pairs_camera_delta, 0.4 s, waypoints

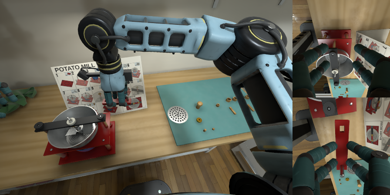R -93 9 398, 0 65 76, -4 -76 65, 15, tips 18 -14 130, 19 17 131, -19 16 130, -19 -15 130. L -445 31 348, 17 62 77, -16 -75 64, 45, tips 18 30 131, 19 -31 131, -19 -30 131, -19 30 131. Base. Camera 1411, 0 -65 -76

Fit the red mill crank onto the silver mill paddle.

R: position x=+0 y=+0 z=+0 rotation rx=-0.1 ry=+0.0 rz=+0.0 grip=-15 thumb thumb_x=+0 thumb_y=+27 thumb_z=-15 index index_x=+0 index_y=-43 index_z=-32 middle middle_x=+0 middle_y=-42 middle_z=-31 ring ring_x=+0 ring_y=+40 ring_z=-29 | L: position x=+0 y=+0 z=+0 rotation rx=+0.0 ry=+0.0 rz=+0.1 thumb thumb_x=+1 thumb_y=+1 thumb_z=+0 index index_x=+0 index_y=+0 index_z=+0 middle middle_x=+0 middle_y=+0 middle_z=+0 ring ring_x=+0 ring_y=+0 ring_z=+0 | base forward=-4 left=+72 turn_left=+7.6
